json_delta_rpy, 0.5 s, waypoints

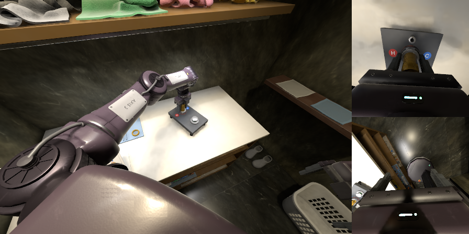R 355 -302 294, 0 0 -100, -87 -50 0, 110. L 655 274 87, 0 0 -100, 94 -33 0, 50. Base. Camera 124 36 689, 56 31 -77, 48 -88 0

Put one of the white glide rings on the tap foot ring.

{"right": {"position": {"x": 0.2, "y": 0.0, "z": -0.2}, "rotation": {"roll": -0.1, "pitch": 0.0, "yaw": 0.0}}, "left": {"position": {"x": 0.6, "y": 0.7, "z": -3.3}, "rotation": {"roll": 0.1, "pitch": 0.1, "yaw": -0.1}, "grip": 0.59}, "base": {"forward": -0.1, "left": 0.0, "turn_left": 0.0}}
